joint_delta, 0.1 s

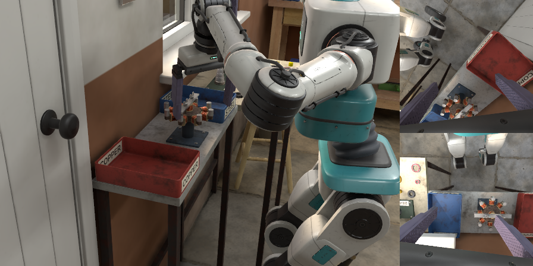R joints 126 30 -95 105 -56 95 -91, 366 -97 293, 0 0 -100, 24 97 0, 128. L joints 87 63 -67 126 103 -93 13, 369 200 192, 9 -23 -97, 79 61 -8, 128. Torso joints 326. Base. Camera 211 1196 619, 14 -88 -44, -98 -18 4

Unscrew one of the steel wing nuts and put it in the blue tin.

R515469452475505461693500 L501500501500501499500500 T499 B500500500
